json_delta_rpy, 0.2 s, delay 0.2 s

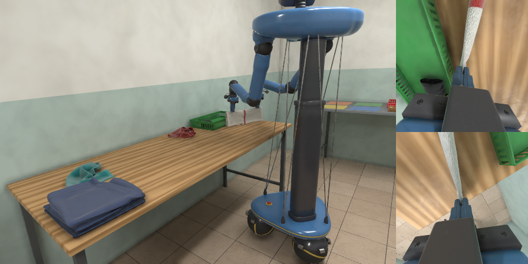R 593 21 142, 10 3 -99, 95 29 10, 5. L 509 286 141, 10 3 -99, -95 -30 -11, 4. Base. Camera -1434 937 505, 95 -17 -26, -19 -98 -5

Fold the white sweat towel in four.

{"right": {"grip": 0.07}, "left": {"grip": 0.01}}
